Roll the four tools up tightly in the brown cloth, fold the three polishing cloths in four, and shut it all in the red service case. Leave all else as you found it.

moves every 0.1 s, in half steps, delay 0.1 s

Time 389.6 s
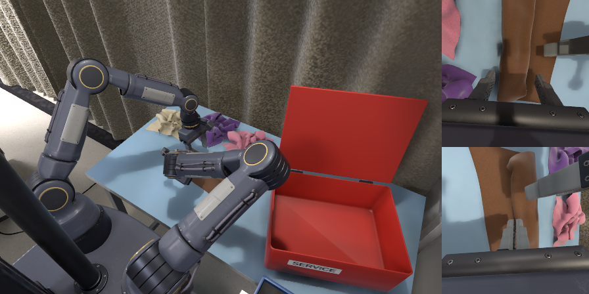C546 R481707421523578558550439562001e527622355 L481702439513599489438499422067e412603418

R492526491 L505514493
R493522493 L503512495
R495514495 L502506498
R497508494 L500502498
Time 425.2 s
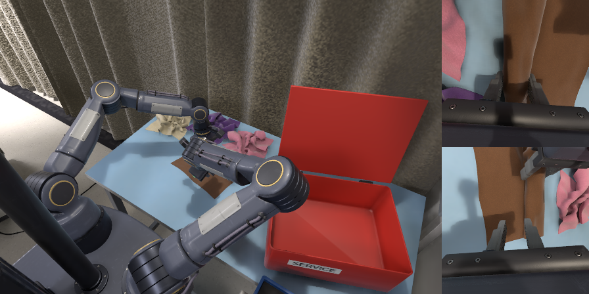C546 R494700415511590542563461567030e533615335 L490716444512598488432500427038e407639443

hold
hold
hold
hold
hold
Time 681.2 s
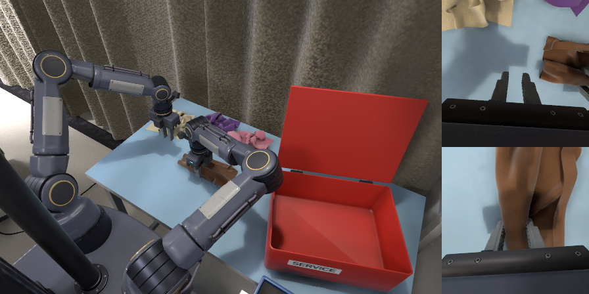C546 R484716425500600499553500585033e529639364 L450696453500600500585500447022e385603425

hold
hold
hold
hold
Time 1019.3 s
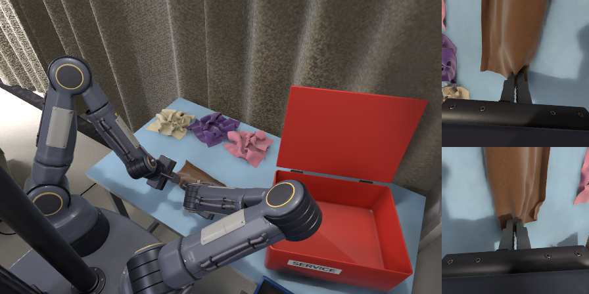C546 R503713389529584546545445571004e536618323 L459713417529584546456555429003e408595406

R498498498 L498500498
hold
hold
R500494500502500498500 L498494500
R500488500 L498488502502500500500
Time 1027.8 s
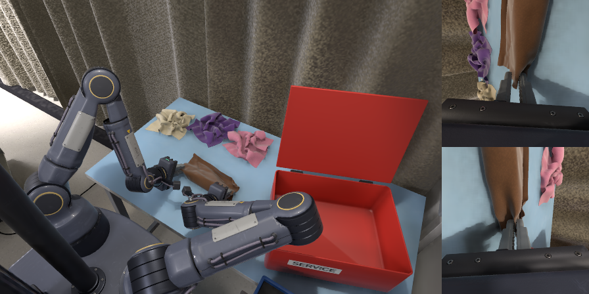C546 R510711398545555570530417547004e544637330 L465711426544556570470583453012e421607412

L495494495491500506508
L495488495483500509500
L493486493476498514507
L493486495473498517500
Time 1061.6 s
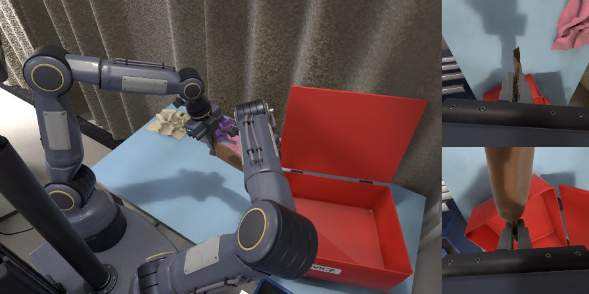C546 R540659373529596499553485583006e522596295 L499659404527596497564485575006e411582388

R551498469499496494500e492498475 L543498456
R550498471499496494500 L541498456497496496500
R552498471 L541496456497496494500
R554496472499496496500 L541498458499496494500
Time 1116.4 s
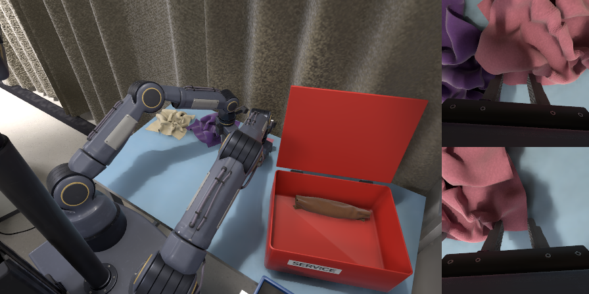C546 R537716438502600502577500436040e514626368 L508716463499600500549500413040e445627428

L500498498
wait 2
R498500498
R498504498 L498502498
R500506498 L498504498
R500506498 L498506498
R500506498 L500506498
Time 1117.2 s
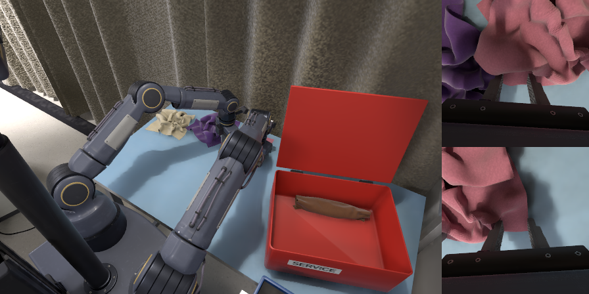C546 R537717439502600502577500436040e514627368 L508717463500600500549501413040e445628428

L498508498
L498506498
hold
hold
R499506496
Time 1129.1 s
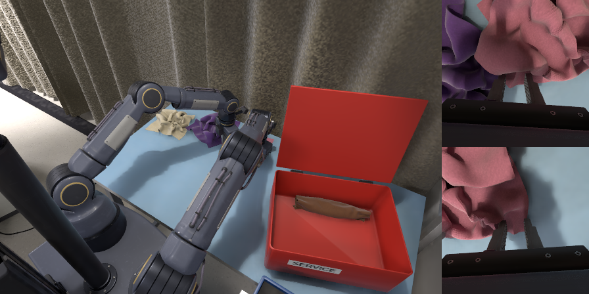C546 R537717439501600503577501436027e514627368 L508717463499600501549501413029e445628428

hold
hold
R501506494498500498497 L497506496500500498497
hold
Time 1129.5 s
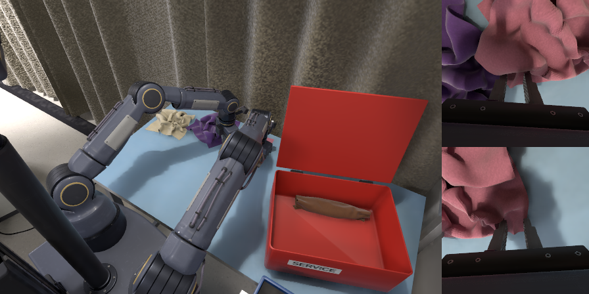C546 R537717439501600503577501436024e514627368 L508717463500600501549501413024e445628428

hold
hold
L497504496
hold
L497506496
hold
hold
hold
hold
R499508496
hold
R499506496
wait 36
R501506496500500500496 L497506496498500500496
hold
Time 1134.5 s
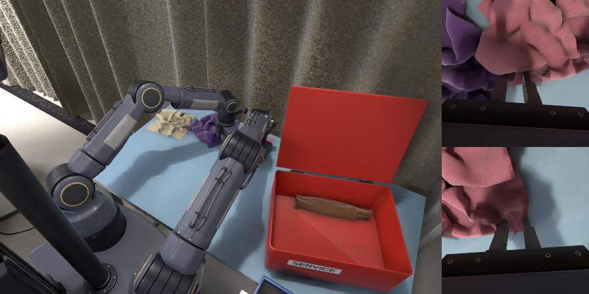C546 R537717439502600502577500436024e514627368 L508717464500600501549501413023e444627428

hold
hold
hold
hold
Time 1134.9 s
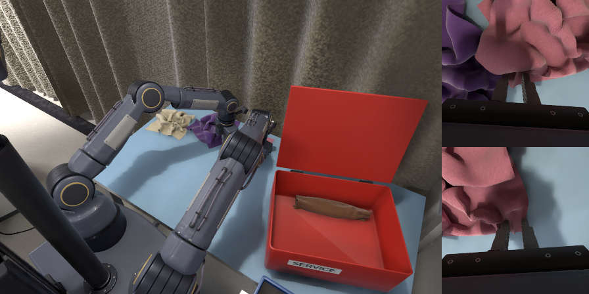C546 R537717439501600503577501436020e514627368 L508717464500600501549501413020e444627428

R499506494498500498497 L499506496498500500497
hold
hold
L499504496500500500500
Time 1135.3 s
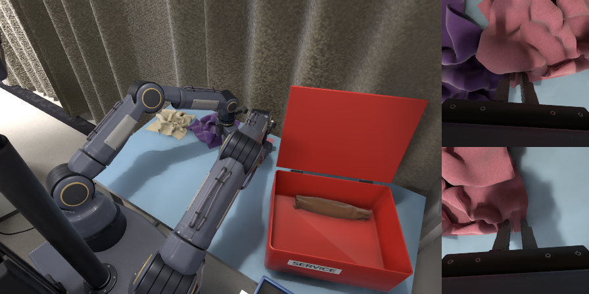C546 R537717439502600503577501436017e514627368 L508717464500600501549501413017e445628428

R499508496498500500496 L499506496500500500496
hold
R501506494
hold
R501506496500500498497 L497504496498500500497
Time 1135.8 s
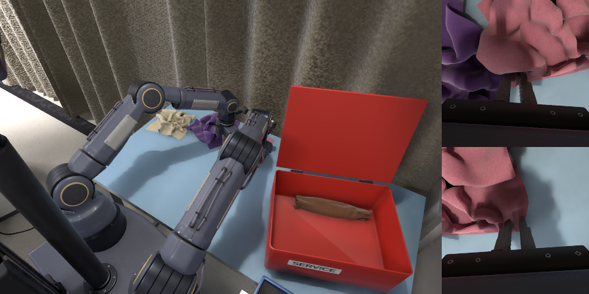C546 R537717439501600503577501436013e514627368 L508717463500600501549501413013e445628428

hold
L500506498
hold
hold
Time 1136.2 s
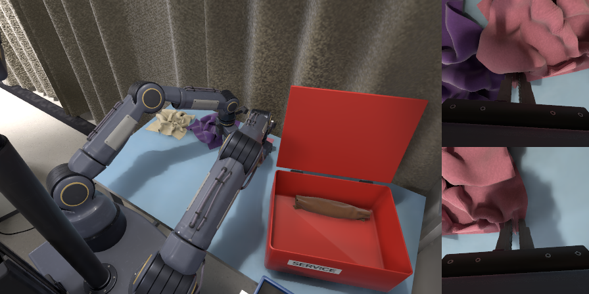C546 R537717439502600503577501436010e514627368 L508717463499600500549501413010e445628428

hold
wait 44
R501508496498500500497 L497504496500500498497
R501506496498500500506
L500506498500500500506
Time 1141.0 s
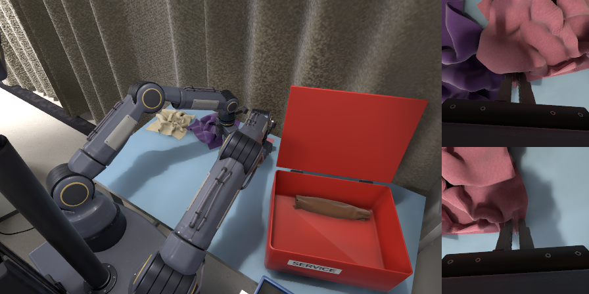C546 R537717439501600503577501436005e514627368 L508717463500600501549500413005e445628428

hold
hold
R499506496
R499506496500500498497 L498506498500500500497
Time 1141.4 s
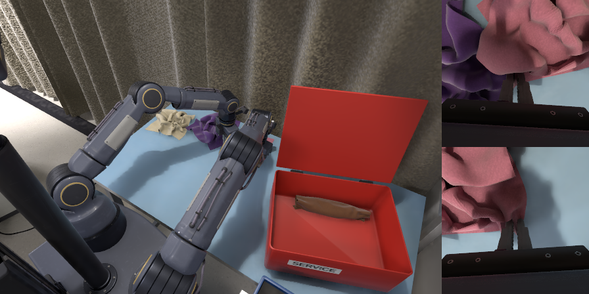C546 R537717439501600503577501436006e514627368 L508717463499600501549501413006e445628428

hold
hold
hold
hold
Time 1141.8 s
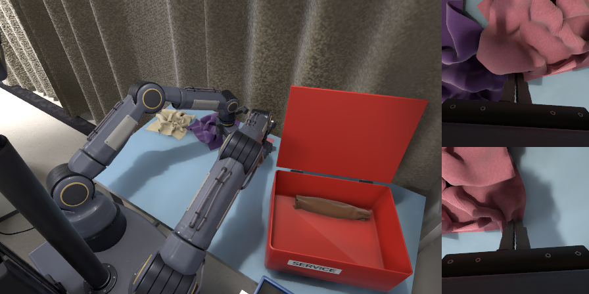C546 R537717439502600503577501436003e514627368 L508717463499600501549501413002e445628428

R499508496498500500504 L497506496500500500504
R499506496498500500497 L497504496500500500497
L498506498
L498506498
hold
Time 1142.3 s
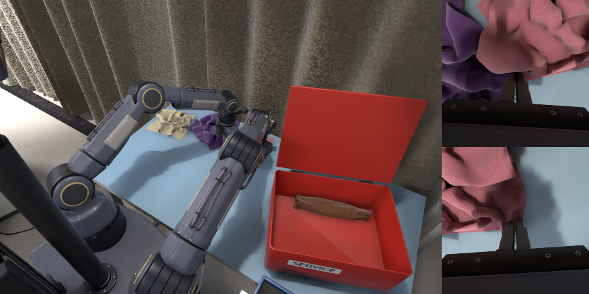C546 R537717439501600503577501436002e514627368 L508717463499600501549501413002e445628428

hold
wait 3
R499504494 L498502498
R499500494500500498500 L497498496500498498500
R499494494 L495492495499496496500
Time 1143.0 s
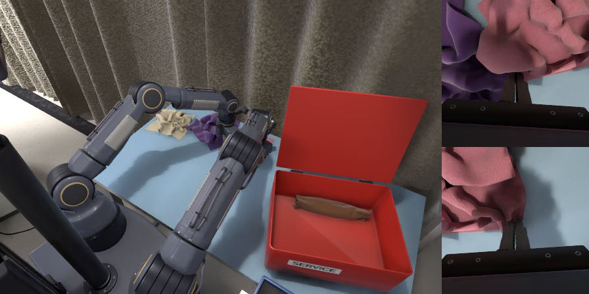C546 R537717439502600503577500436002e514627368 L508717463500600501550501413002e445627428

R499486494 L495486495499496496500
R497480494502498498500 L495480495499494496500
R495476495 L495476495501494496500
R495476493502498498500 L491474493503492495500
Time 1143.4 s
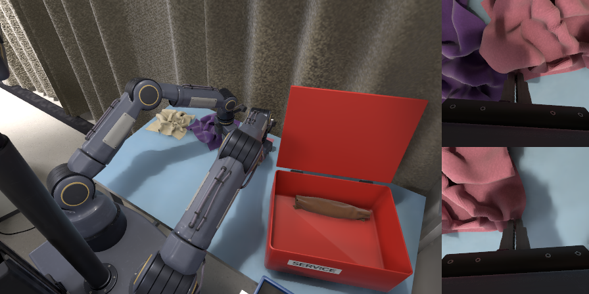C546 R537714438503600503577500437002e514625367 L508714463502600501552499415002e443625428

R495474493503500495500 L486474492503490495500
R492474489503498495500 L483474493503488495500
R492474489505498495500 L480474491503488493500
R492474489506496497500 L478474492503488493500
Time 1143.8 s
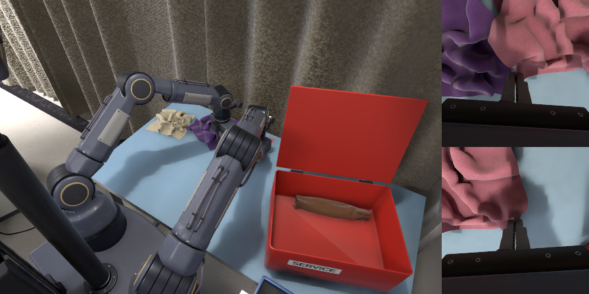C546 R535709436506600506578499438002e512618364 L504708461506600504559499419002e438616426

R490472490506496497500 L476472492505486495500
R490474490504498497500 L479474494505488495500
R492478489503498495500 L483476493503490495500
R495482493 L485482495501492496500
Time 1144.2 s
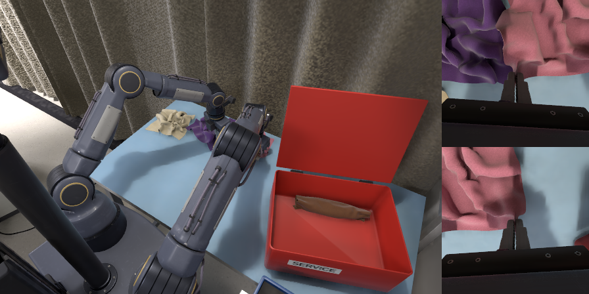C546 R534704435508599509579499439002e511612360 L500703460510599507566499425002e432609423

R497488494 L491488495502494498500
R497494496502500500500 L495494497
hold
hold
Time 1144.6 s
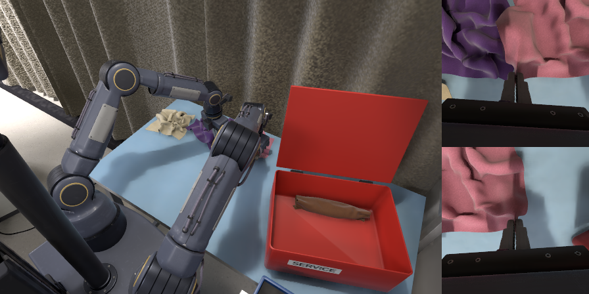C546 R533702434509599510579499439002e510611359 L499702460510599508568499426002e431608422

R500498498
L498498498
R497494496 L495494497500498500500
R493486493 L491488493500496500500
R486474490498498500500 L484476489500494500500
R481466485 L477466486500494502500
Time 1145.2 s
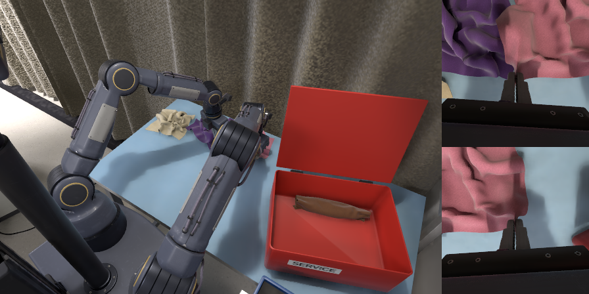C546 R533700434509599511580499439002e510609357 L498700459510599508569499427002e429606421

R475458482496496503500 L472456480498492502500
R472450480 L468450477496492503500
R470446481496496503500 L466448478496490503500
R470446479496496503500 L466448478497490505500
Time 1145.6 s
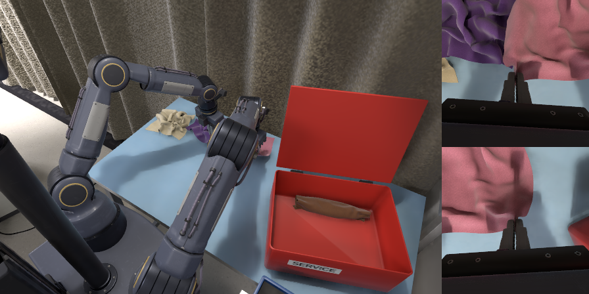C546 R529693431507599509581499441002e508605354 L493693456509599508572499431002e425601418

R472448479496496503500 L466448478497490505500
R472448479496498503500 L467448475496490503500
R472448477494498503500 L465448474496490503500
R471450475495498505500 L465450474497492505500
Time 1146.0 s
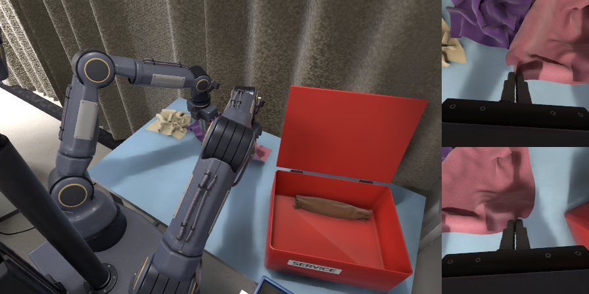C546 R522681426505600507582499443002e505598348 L486681451506600506577499437002e416593412

R469450473495496505500 L465452472495494505500
R469452471495498505500 L466452469495494505500
R468452469492498503500 L466452467493494505500
R468452469492498503500 L466452467493494505500
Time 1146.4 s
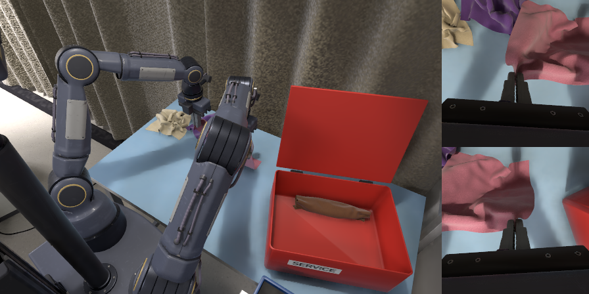C546 R516671421502600503583500444002e502594343 L479671445502600503580500440002e410589408

R466452469493498505500 L466452467493494505500
R468454469493498505500 L466452465493494505500
R468452469493498505500 L466452465493494505500
R468452469493498505500 L466454467493494505500
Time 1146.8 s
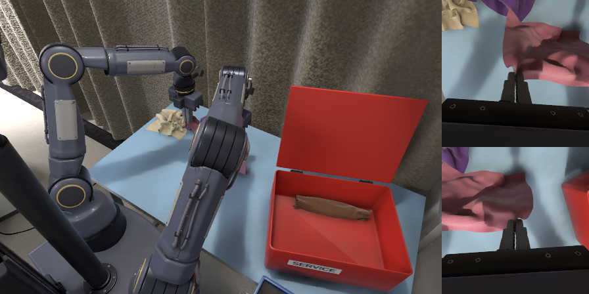C546 R509661415499600498584500445002e500591338 L472661439499600498583500444002e403586404

R470452469491498506500 L468452467493494505500
R472452466491498506500 L470450467491496506500
R474448466489498506500 L472448468489496508500
R476446468489500506500 L474446468487498508500
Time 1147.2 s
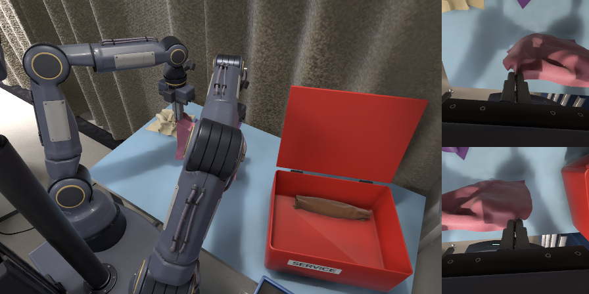C546 R503651409495600492584500446002e499589335 L465652432495600492584500446002e398585401

R478444467487500508500 L476446468487500508500
R480444469487500508500 L478446469487500508500
R483450471487498508500 L481450471487500508500
R483458474489500506500 L483456474489500508500
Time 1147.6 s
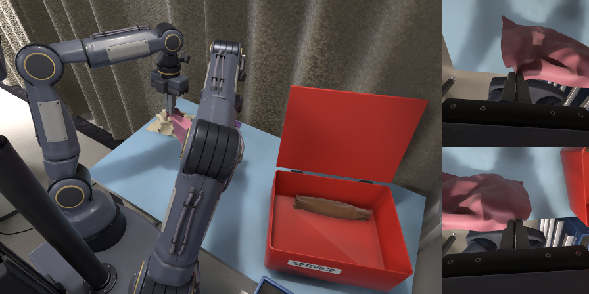C546 R499640402490598483584500446002e498588334 L461641426490598483585500447002e397584400

R489472482491500506500 L489470482493500505500
R492480487 L492480489
L497492494498498502500
L499496496
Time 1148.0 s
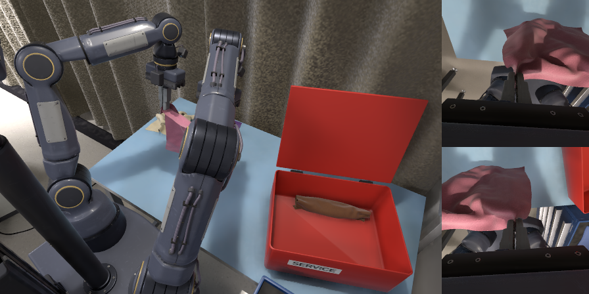C546 R497635399486597478585500447002e497588335 L459635424487597479585500447002e397584400

hold
hold
hold
hold
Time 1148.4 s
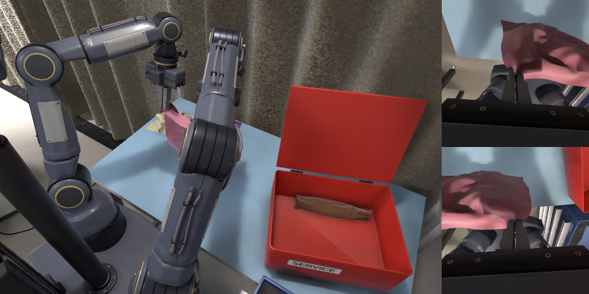C546 R497635399486597478585500447002e497588335 L459635423486597479585500447002e397584400

hold
hold
hold
hold
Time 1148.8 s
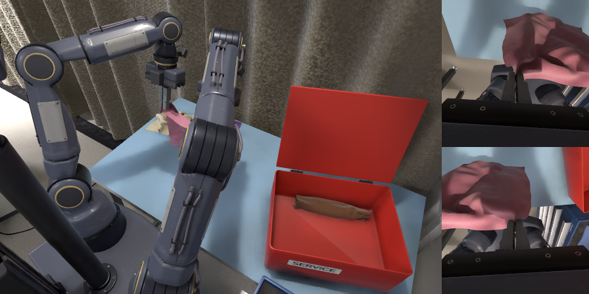C546 R497635399486597478585500447002e497588335 L459635423486597479585500447002e397584400

hold
hold
hold
hold
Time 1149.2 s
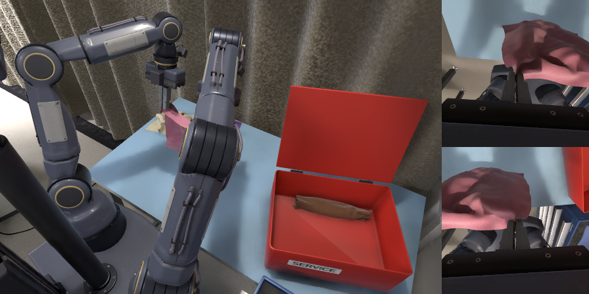C546 R497635399486597478585500447002e497588335 L459635423486597479585500447002e397584400

hold
hold
hold
hold
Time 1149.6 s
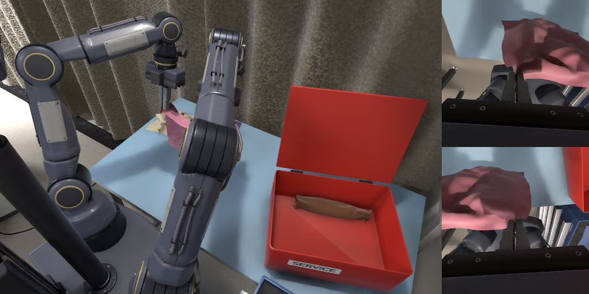C546 R497635399486597478585500447002e497588335 L459635423486597479585500447002e397584400

hold
hold
hold
hold
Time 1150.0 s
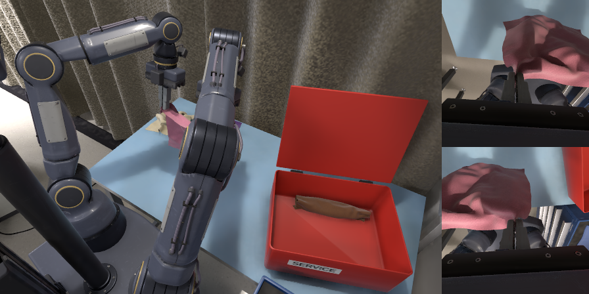C546 R497635399486597478585500447002e497588335 L459635423486597479585500447002e397584400

hold
hold
hold
hold
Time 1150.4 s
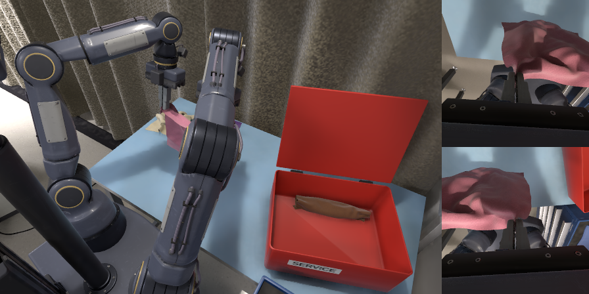C546 R497635399486597478585500447002e497588335 L459635423486597479585500447002e397584400

hold
hold
hold
hold
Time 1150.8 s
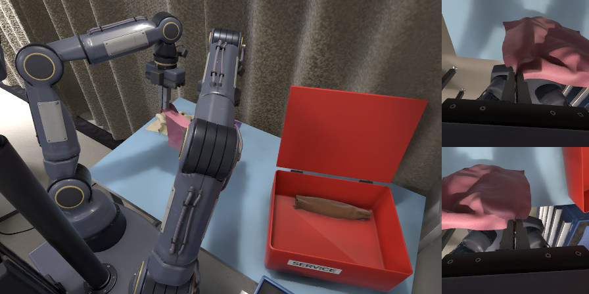C546 R497635399486597478585500447002e497588335 L459635423486597479585500447002e397584400

hold
hold
R501498496 L498498498
R503498495 L496498501
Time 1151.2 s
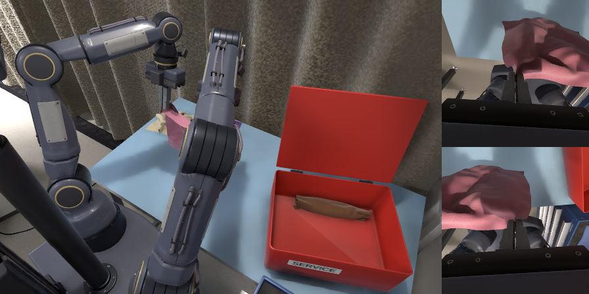C546 R497635399486597478585500447002e497588335 L459635423486597479585500447002e397584400

R505498495 L494498501
R505498495 L492500501
R505498493 L492500501500502500500
R505500493 L494498503
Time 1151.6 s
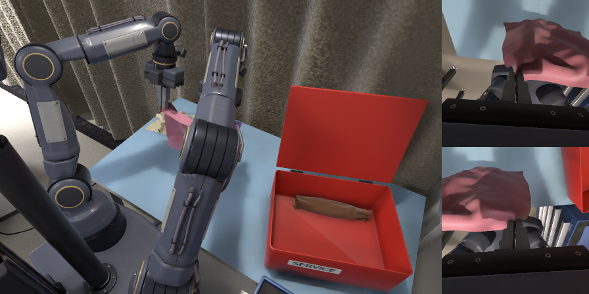C546 R498635399486597478585500447002e498588334 L457635424486597479585500447002e396584400

R505500495 L494498503
R505500495 L494498501
R505498495 L494498501
R498498498 L500498498
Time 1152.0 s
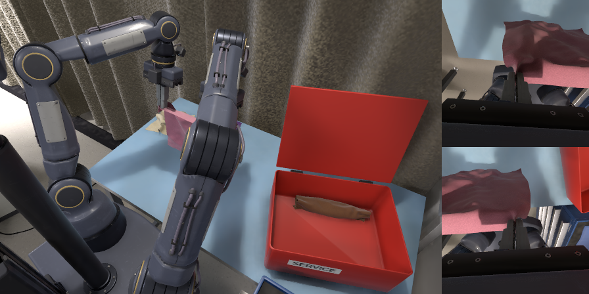C546 R499635398486597479585500447002e498588334 L457635425487597478584500446002e396584400

hold
hold
L499500496500500500500
hold
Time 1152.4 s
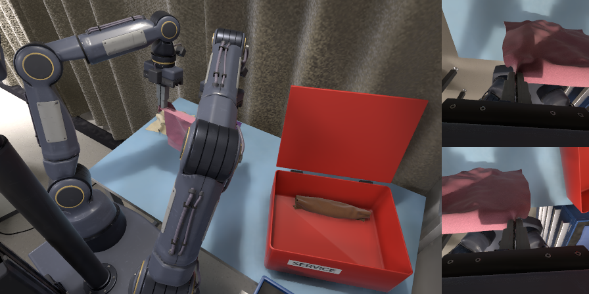C546 R499635399486597478585500447002e498588334 L457635425486597478584500446002e396584400

hold
L498498498
hold
hold
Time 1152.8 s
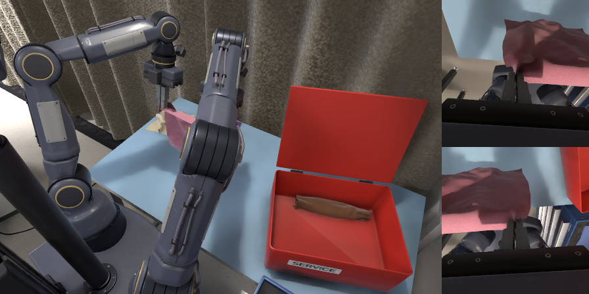C546 R499635398486597478585500447002e498588334 L457635425486597478584500446002e396584400

hold
hold
hold
hold
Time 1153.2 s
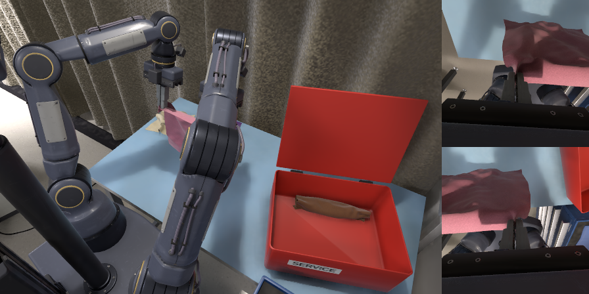C546 R499635399486597478585500447002e498588334 L457635425486597478584500446002e396584400

hold
hold
hold
hold
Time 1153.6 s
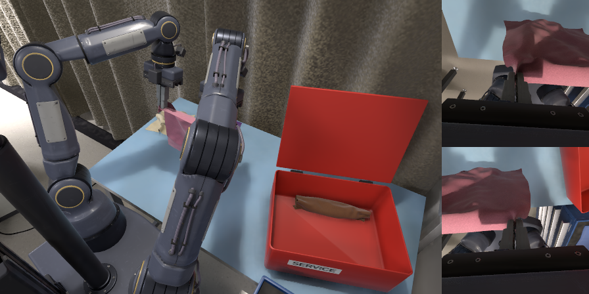C546 R499635399486597478585500447002e498588334 L457635425486597478584500446002e396584400

hold
hold
R499500496
R497502492 L497500494
R494504487 L494504489
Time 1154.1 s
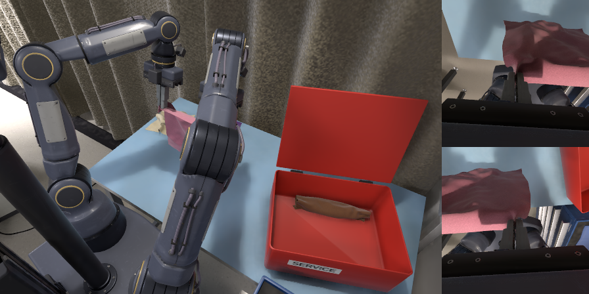C546 R499635398486597478585500447002e498588333 L457635424486597478584500446002e396584400

R488506480502500498500 L488508480504500497500
R483510473504500497500 L483512473
R478516465505500495500 L478514465506500497500
R477518461507500495500 L475518462506498497500
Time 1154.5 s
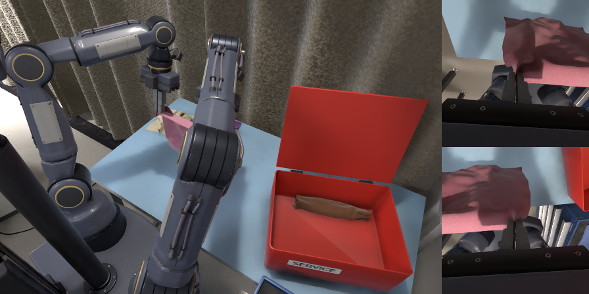C546 R496637393488597480584500446002e497586327 L454638420488597481584500446002e391583397

R474518458 L475518460507500495500
R474518458506498497500 L475518460507500495500
R475520460506498497500 L475518462506500497500
R477520459507500495500 L475520460506498497500
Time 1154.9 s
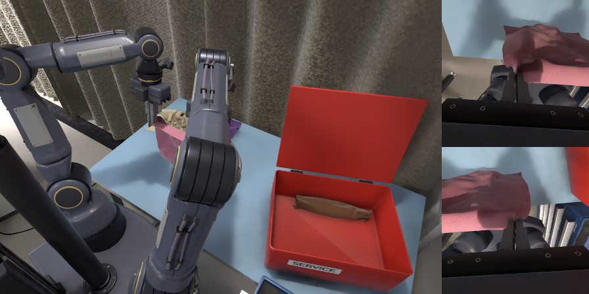C546 R491642385491598485585500447002e496583316 L449642412491598485584500446002e381583392

R477518459507500495500 L475518460506500497500
R474518458505500495500 L475518460508500497500
R477518461506500497500 L475518462506500497500
R480518467506500497500 L478518467506500497500
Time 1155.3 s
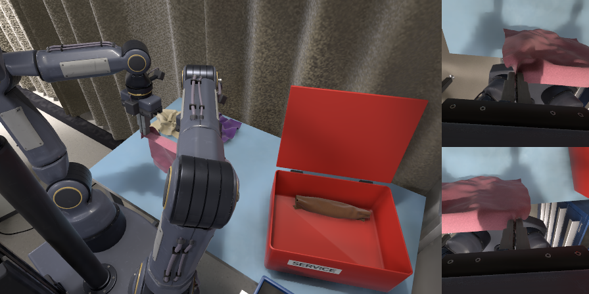C546 R486646377494599489585500447002e495582306 L444646404493599490584500446002e373584388

R483518471 L483518471504500497500
R483518474504500497500 L483518474504498497500
R486518476 L486518478504498497500
R488518478504500497500 L486518480
